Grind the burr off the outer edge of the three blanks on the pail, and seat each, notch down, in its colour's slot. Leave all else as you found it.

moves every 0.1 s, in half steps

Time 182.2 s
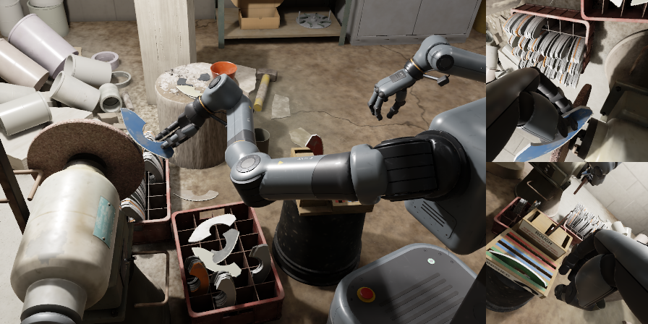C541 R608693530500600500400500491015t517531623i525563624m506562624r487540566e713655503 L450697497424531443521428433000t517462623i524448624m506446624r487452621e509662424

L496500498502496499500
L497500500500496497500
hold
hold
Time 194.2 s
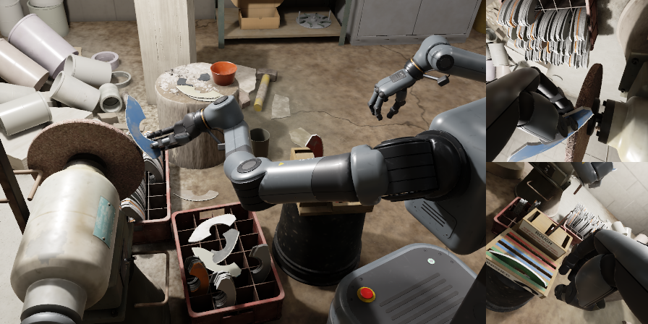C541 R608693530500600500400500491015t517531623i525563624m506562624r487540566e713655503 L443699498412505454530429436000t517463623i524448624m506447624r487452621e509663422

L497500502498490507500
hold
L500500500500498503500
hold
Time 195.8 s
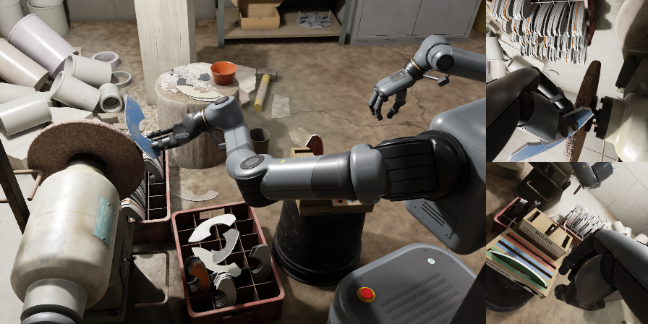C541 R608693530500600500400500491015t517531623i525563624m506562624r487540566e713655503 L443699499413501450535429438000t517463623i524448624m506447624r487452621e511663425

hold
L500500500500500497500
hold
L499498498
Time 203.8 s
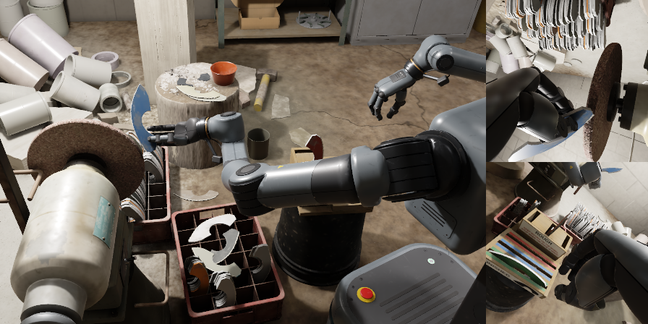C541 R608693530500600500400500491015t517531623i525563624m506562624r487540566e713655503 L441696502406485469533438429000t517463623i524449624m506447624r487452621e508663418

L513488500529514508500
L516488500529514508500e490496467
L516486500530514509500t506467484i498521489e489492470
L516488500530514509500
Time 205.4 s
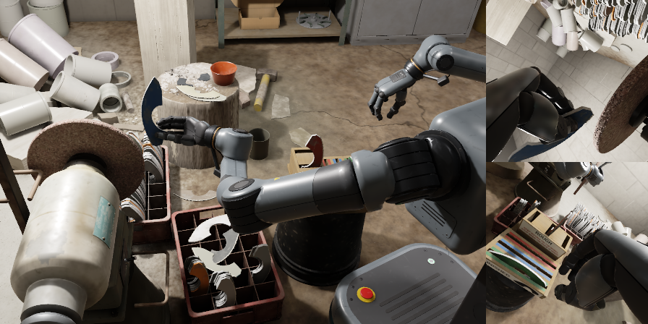C541 R608693530500600500400500491015t517531623i525563624m506562624r487540566e713655503 L447692503403485481522474406000t517463623i524448624m506447624r487452621e505662406

hold
hold
hold
L497502502490496500500
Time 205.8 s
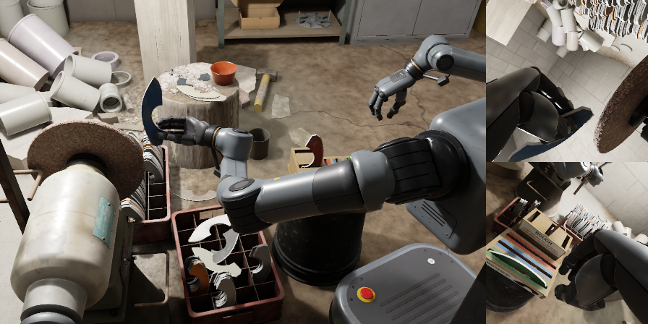C541 R608693530500600500400500491015t517531623i525563624m506562624r487540566e713655503 L447692502403485481523474406000t517463623i524448624m506447624r487452621e505662406

L491504505479492499500
L487506506472490500500
L485506507467490500500
L485510507464490500500
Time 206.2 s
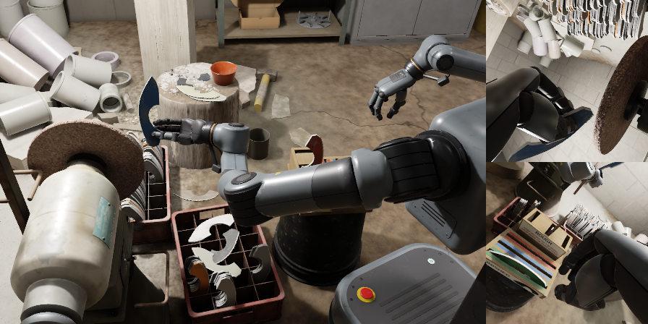C541 R608693530500600500400500491015t517531623i525563624m506562624r487540566e713655503 L444693504405480478529454416000t517463623i524448624m506447624r487452621e506663411

L485510507463488501500
L485508507464488500500
L484508505467490500500
L480510501476492501500
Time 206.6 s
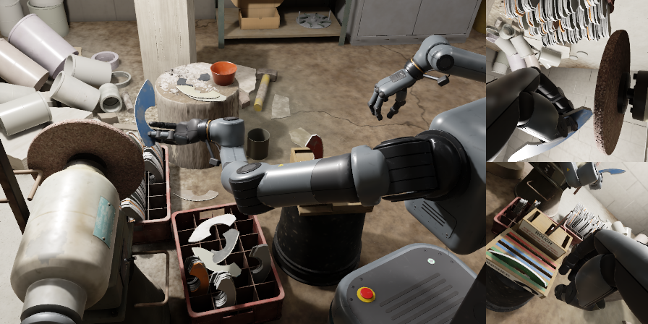C541 R608693530500600500400500491015t517531623i525563624m506562624r487540566e713655503 L440695505407473476536435433000t517463623i524448624m506447624r487452621e508663419

L478512495484496500500
L482508494
L488504494498500501500
L495502497
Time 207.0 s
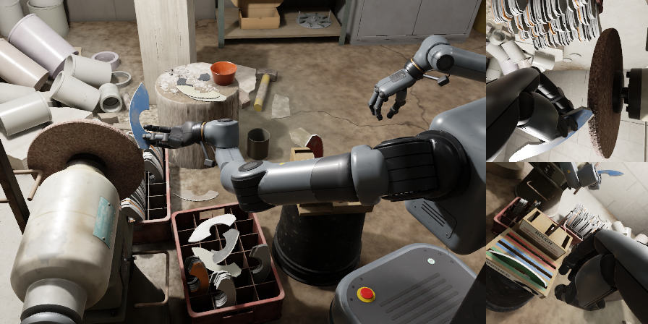C541 R608693530500600500400500491015t517531623i525563624m506562624r487540566e713655503 L437696504407471477537432437000t517463623i524449624m506447624r487452621e509664421

L499502498500502500500
L497500500500502500500
L496498501
L496496501500500503500
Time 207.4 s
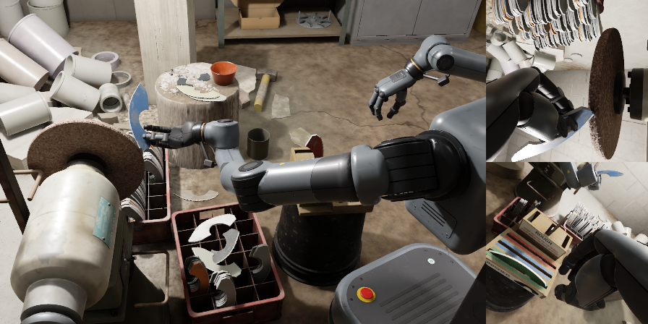C541 R608693530500600500400500491015t517531623i525563624m506562624r487540566e713655503 L437697504407471477537432437000t517463623i524449624m506447624r487452621e509664421

L496496501
hold
hold
L499500498
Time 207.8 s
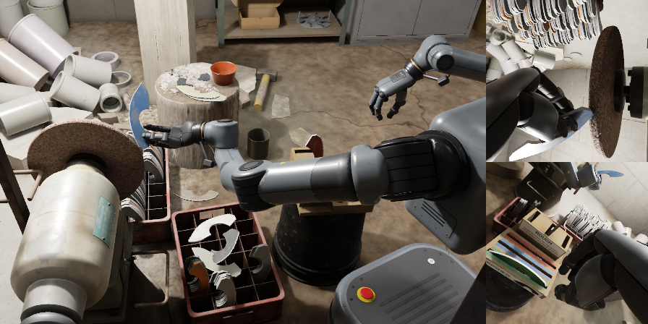C541 R608693530500600500400500491015t517531623i525563624m506562624r487540566e713655503 L437696505407470477537432437000t517463623i524449624m506447624r487452621e510664421

hold
L500502497502500499500
L499500496
L499500496
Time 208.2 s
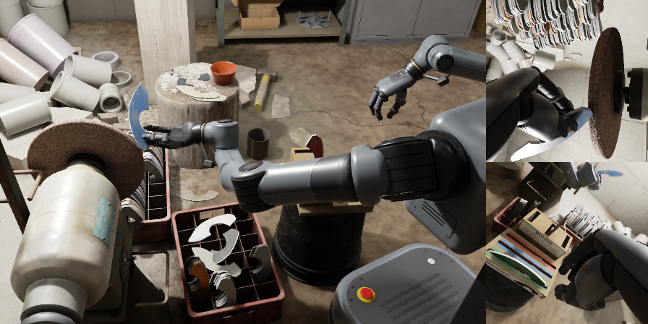C541 R608693530500600500400500491015t517531623i525563624m506562624r487540566e713655503 L437697504407471477537432437000t517463623i524449624m506447624r487452621e509664421

hold
hold
hold
hold
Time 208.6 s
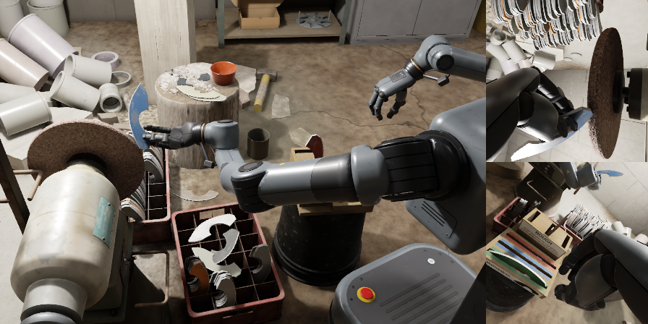C541 R608693530500600500400500491015t517531623i525563624m506562624r487540566e713655503 L437697504407471477537432437000t517463623i524449624m506447624r487452621e509664421

hold
hold
hold
Lt508467484
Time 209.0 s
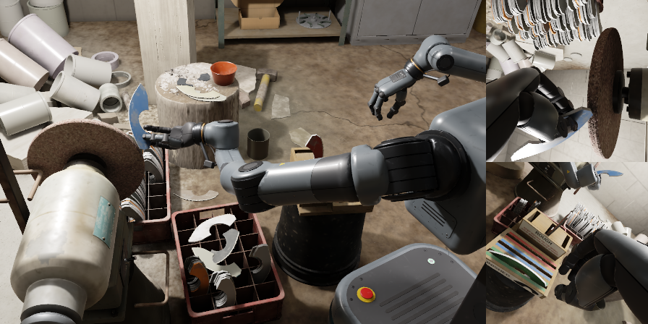C541 R608693530500600500400500491015t517531623i525563624m506562624r487540566e713655503 L437697504407471477537432437000t517463623i524449624m506447624r487452621e509664421

hold
hold
L504496502500500497500
L510496503500498497500
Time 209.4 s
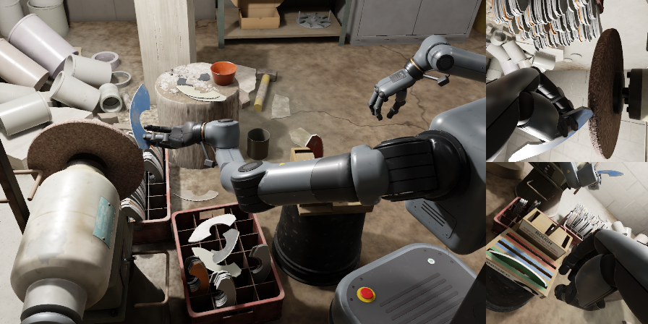C541 R608693530500600500400500491015t517531623i525563624m506562624r487540566e713655503 L437696504407472477537432437000t517463623i524448624m506447624r487452621e509664421

L508496504
hold
hold
hold
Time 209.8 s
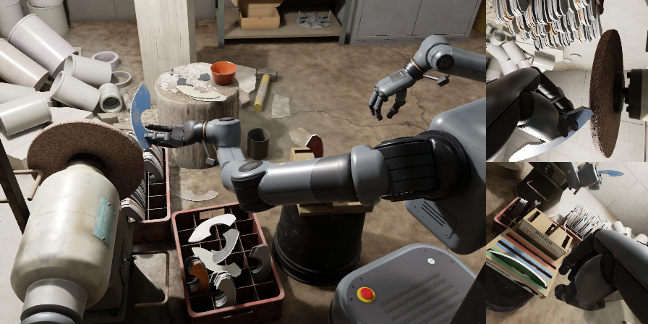C541 R608693530500600500400500491015t517531623i525563624m506562624r487540566e713655503 L438696504407472476537432437000t517463623i524448624m506447624r487452621e509664421

hold
hold
L503500500
hold
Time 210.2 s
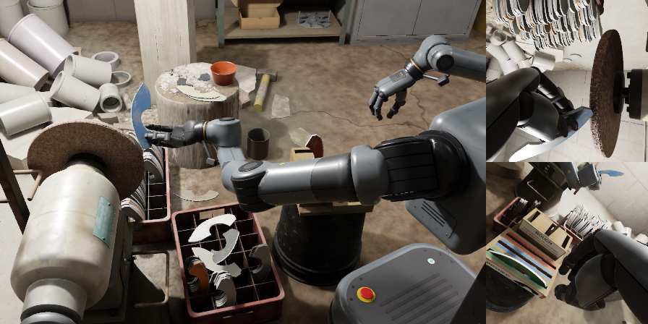C541 R608693530500600500400500491015t517531623i525563624m506562624r487540566e713655503 L438696504407472476537432437000t517463623i524448624m506447624r487452621e509664421

L501500502
hold
hold
hold
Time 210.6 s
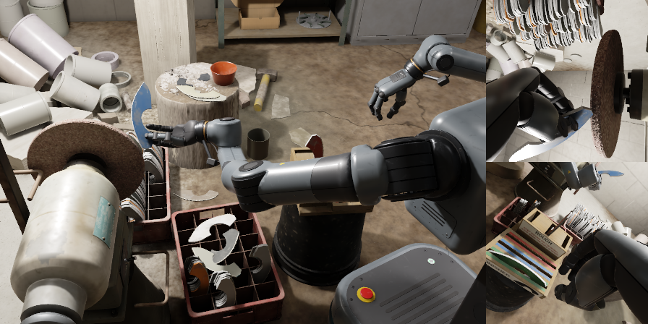C541 R608693530500600500400500491015t517531623i525563624m506562624r487540566e713655503 L438696505407472476537432437000t517463623i524448624m506447624r487452621e510664421

R493492495504492505500t499496500i500503500m500504500 L508492501507496492500
R484484490507484512500t499491500i501508500m500508500 L518484504512490483500
R479478486511476517500 L527476505516488475500e492486503
R475476484513472520500 L529476505519486472500
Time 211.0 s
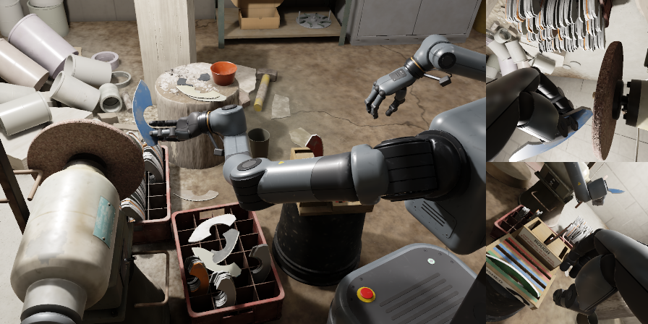C541 R605690528492600505402493480028t516524623i526569624m506569624r487540566e713656502 L442694505406484470532432434000t518463623i524448624m506447624r487452621e509662421

R473474485515472522500 L529474505519484472500
R473474485513472523500 L531474506518484471500
R475474484512470521500 L531472506519484469500
R475474484513470520500 L531472504519484469500
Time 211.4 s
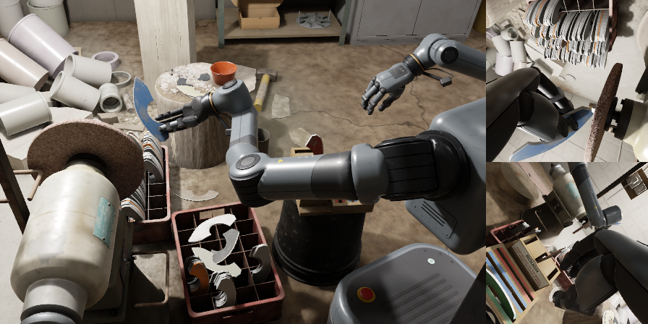C541 R597684525473595512413480456031t516523623i526571624m506570624r487540566e712659502 L449689506410513458525436427000t518463623i524448624m506447624r487452621e508661423

R473474485513472520500 L530474502518484471500
R473474485513472520500 L528474500518484471500
R473474485515472522500 L530472499516484469500
R473474485513470523500 L529472498516484469500t506467484i498520490
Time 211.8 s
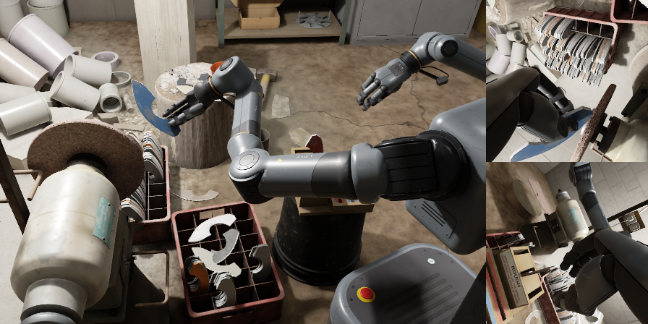C541 R591678522455588514428474436031t516523623i526571624m506570624r487540566e708662503 L456684505422538451519440422000t518463623i524448624m506447624r487452621e509660424

R473476485512470521500 L529472498516484469500
R473476485513472520500 L528472496515484468500
R473474485513472520500 L528472496515484468500
R473474485513472520500 L528472496515484470500
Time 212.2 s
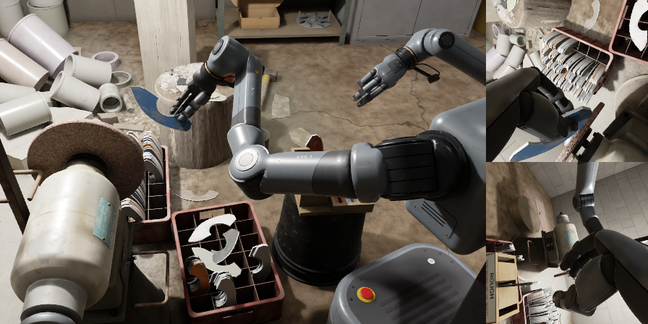C541 R585672519440579511448471420031t516523623i526571624m506570624r487540566e702666505 L463679505439561449515446417000t517463623i524448624m506447624r487452621e509658426

R472476487515472522500 L528474496515486470500
R472476487515470522500 L528474496515486468500
R472478487512470521500 L526474495515484468500
R470478488512472521500 L526474495515484468500
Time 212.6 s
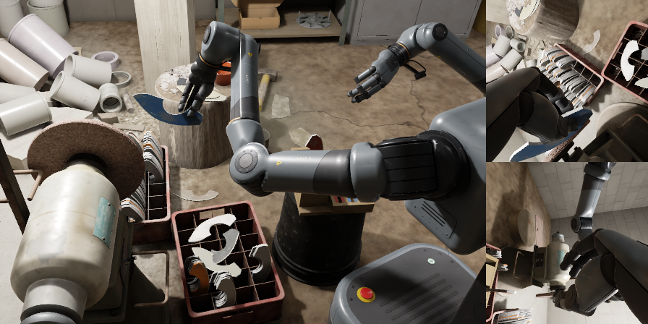C541 R578667516426567504471473408031t516523623i526571624m506570624r487540566e694670507 L470674504461578451512452413000t517463623i524448624m506447624r487452621e509658427

R467482488513474523500 L526476495515484468500
R463486486514476527500 L526474495515484470500
R459492484512478528500 L526476495515484470500
R456496484511480530500 L526476495515484468500e493494491
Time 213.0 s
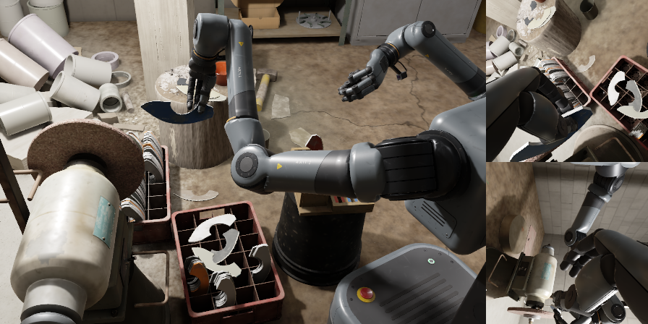C541 R569664513414551495493479403031t516523623i526571624m506570624r487540566e685674508 L476669503486590458512459409000t517463623i524448624m506447624r487452621e510659428

R452500484509482531500 L525476493515484468500e484486477
R450504486510482533500 L525474493516484469500e481484469
R450504486510482533500 L525476493516486469500e481486466
R449504484510484533500 L525476493515486468500e483486465
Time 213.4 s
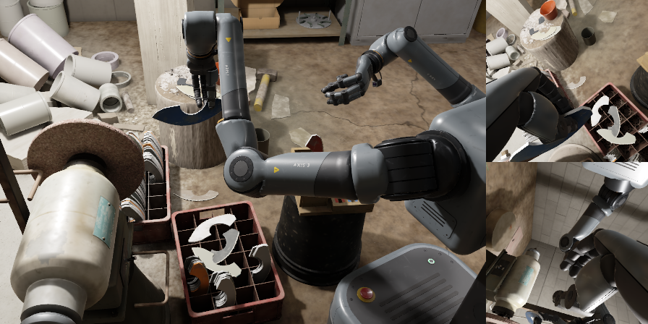C541 R558664510406530486510486401031t516523623i526571624m506570624r487540566e674679506 L483664502512594469513467406000t517463623i524448624m506447624r487452621e506656422

R449504484510484533500 L527478492515484468500e482486461
R450504486510484533500 L528478493516484469500e484488457
R456504486508486529500 L528478493516484469500e491502466
R466504489507488522500 L527478492515484468500
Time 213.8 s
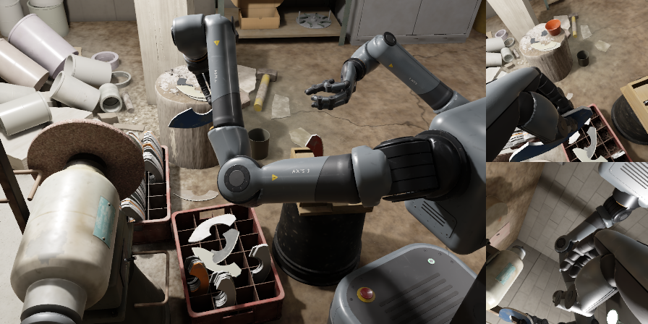C541 R548664506403510477523497403031t516523623i526571624m506570624r487540566e663681503 L490659500537591482517474405000t517463623i524448624m506447624r487452621e503654414

R481502495504494512500 L527480492515486468500
L528480493515486468500
L526482495515488468500
L528484496514490466500
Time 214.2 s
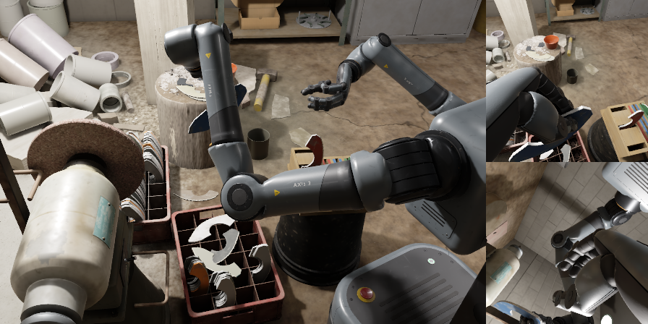C541 R547664506403507475525499403031t516523623i526571624m506570624r487540566e660682503 L496655500557582495520480404000t517463623i524448624m506447624r487452621e505661410

L526488497513494464500
L527490499513498464500
L527492499513498464500
L528492500511500463500
